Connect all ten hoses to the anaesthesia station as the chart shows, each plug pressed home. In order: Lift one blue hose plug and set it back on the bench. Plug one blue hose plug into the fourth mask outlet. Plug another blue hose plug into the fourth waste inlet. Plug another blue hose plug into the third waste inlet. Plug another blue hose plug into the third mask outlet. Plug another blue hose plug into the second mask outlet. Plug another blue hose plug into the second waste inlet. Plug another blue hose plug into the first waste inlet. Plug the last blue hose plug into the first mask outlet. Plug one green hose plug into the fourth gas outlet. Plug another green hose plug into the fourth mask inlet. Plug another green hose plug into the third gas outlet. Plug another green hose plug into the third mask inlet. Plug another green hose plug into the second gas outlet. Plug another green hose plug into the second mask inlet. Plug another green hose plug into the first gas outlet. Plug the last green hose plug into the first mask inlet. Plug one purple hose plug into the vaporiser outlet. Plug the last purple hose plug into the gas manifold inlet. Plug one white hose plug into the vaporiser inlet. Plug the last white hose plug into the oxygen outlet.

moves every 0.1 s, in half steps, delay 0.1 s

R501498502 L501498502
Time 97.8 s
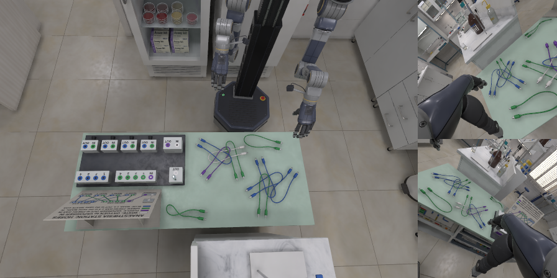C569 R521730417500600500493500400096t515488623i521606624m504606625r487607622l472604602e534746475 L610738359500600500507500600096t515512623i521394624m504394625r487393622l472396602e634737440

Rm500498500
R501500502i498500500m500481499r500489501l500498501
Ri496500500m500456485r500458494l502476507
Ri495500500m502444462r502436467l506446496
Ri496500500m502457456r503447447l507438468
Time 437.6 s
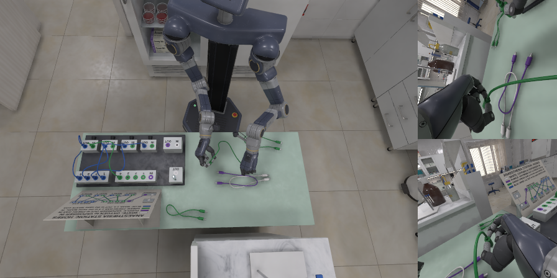C569 R508770316549557434425488435002t516534606i519557609m506545562r490543556l478542551e495777439 L558777311535591479552500586003t517467607i518442608m507455563r489457555l478458550e603764392

R456452480501514497500 L457456468512484528500
R457450481501514497500 L457456468512484528500
R455450482501516497500 L459454467510484529500
R455452482501516497500 L459454467510484529500
R457452481500514496500t503516492 L459456467510482529500
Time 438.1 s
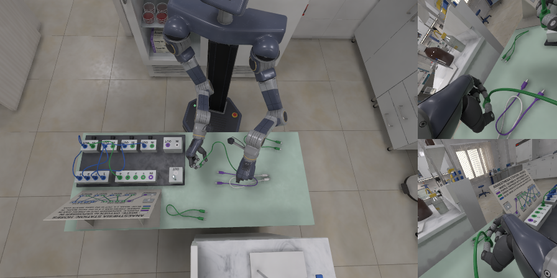C569 R495757310540557428416491446002t516534606i519557609m506545562r490543556l478542551e501771430 L545765302511599495537500593003t517467607i519442608m507455563r489457555l478458550e595755377

R456452480500514496500 L457456468508482529500
R457452481501516497500 L457456468506484530500
R457452481501516497500 L458456470504484530500
R455452482500514496500 L458456470504482530500
R455452482500514496500 L459456467504482530500
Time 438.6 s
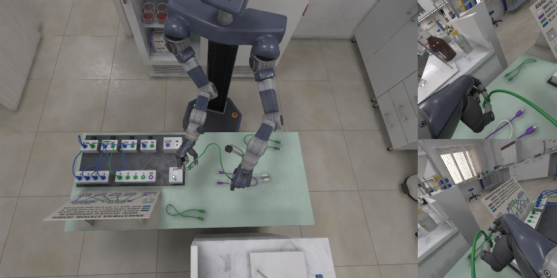C569 R483744304532556423409494458002t517534606i519557609m506545562r490543556l478542551e505762418 L533753293483598503521500598003t517467607i519442608m507455563r489457555l478458550e586747368

R454452481501516497500 L457454468502484530500
R456452480501516497500e506454459 L458456470502484530500e476476483
R457452481498514496500e503454461 L459456467502482530500
R457452481498514496500 L457456468500482531500
R455454482500514496500 L456456471497482530500
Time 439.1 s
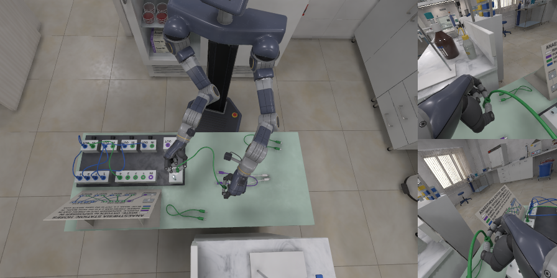C569 R471731298523555420404498471002t517534606i519557609m506545562r490543556l478542551e506751407 L520741283455589502505500600003t517467607i519442608m507455563r489457555l478458550e578740363

R464462487501512497500 L458456470497482530500
R477474494499508498500 L457456468497482530500
R490486498 L457456468495482530500
L459458472494484528500t501493497
L467466479494488523500t501491496i501510494
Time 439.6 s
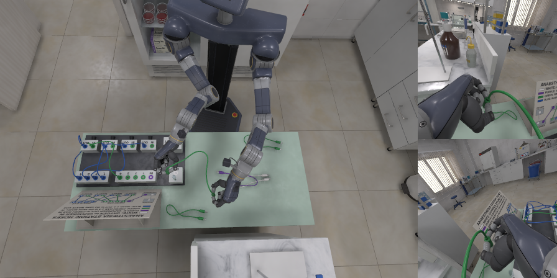C569 R463723294517555418402500480002t517534606i519557609m506545562r490543556l478542551e504743400 L507728273431572491488500599003t517467607i519442608m507455563r489457555l478458550e570737361

L478476487497490517500t501494497i501508495
L488488495497494508500
hold
L499498503500500500500
hold
